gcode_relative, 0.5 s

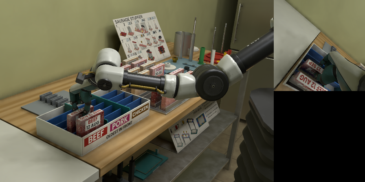R 663 -177 111, -2 0 -100, 87 -50 -2, 8, tips 15 30 124, 15 62 125, 6 45 63, -10 43 56, -22 42 51. Base. Camera 408 845 638, 6 -92 -39, -99 -9 6

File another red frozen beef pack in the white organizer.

G91 G1 X-0.2 Y0.3 Z5.3 A0.6 B0.1 C0.0 S0.0
